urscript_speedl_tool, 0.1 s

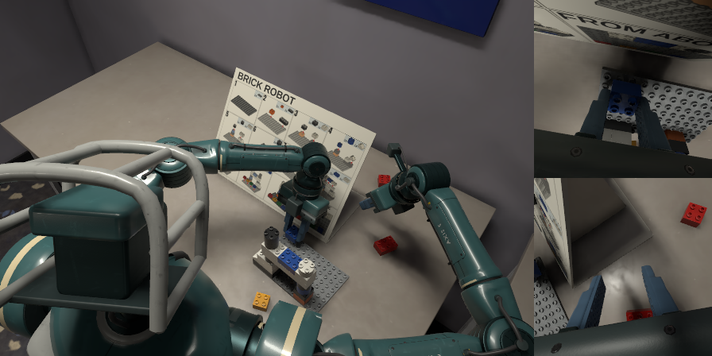R 240 740 591, -25 86 45, 88 0 48, 44. L 53 811 553, -19 95 -23, 73 -2 -68, 31. Base. Camera 856, -1 74 67, 100 2 0

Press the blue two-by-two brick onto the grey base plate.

speedl(in_tool([0.054, 0.145, 0.095, -0.35, -0.27, 0.53]), a=5) # right
rq_move(152) # right
speedl(in_tool([0.000, 0.000, 0.000, 0.00, 0.00, 0.00]), a=5) # left
rq_move(206) # left
set_base([0.000, 0.000, 0.00])
